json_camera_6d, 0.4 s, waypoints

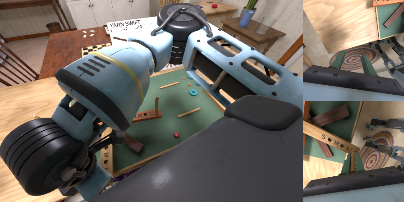R -134 196 326, 0 62 79, 79 48 -38, 11. L -459 148 199, 0 62 78, 99 12 -10, 50. Base. Head -30 51. Camera 1313, 0 -62 -78
{"right": {"position": [-0.134, 0.196, 0.326], "rotation": [0.614, -0.620, 0.488, 0.789, 0.483, -0.380], "gripper": 0.011}, "left": {"position": [-0.459, 0.148, 0.199], "rotation": [0.155, -0.772, 0.616, 0.988, 0.121, -0.097], "gripper": 0.050}, "base": [0.000, 0.000, 0.000], "head": [-0.530, 0.896]}

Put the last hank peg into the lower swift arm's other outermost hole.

{"right": {"position": [-0.134, 0.202, 0.334], "rotation": [0.608, -0.619, 0.497, 0.794, 0.474, -0.380], "gripper": 0.000}, "left": {"position": [-0.459, 0.148, 0.199], "rotation": [0.156, -0.770, 0.619, 0.988, 0.120, -0.101], "gripper": 0.050}, "base": [0.000, 0.000, 0.000], "head": [-0.529, 0.896]}
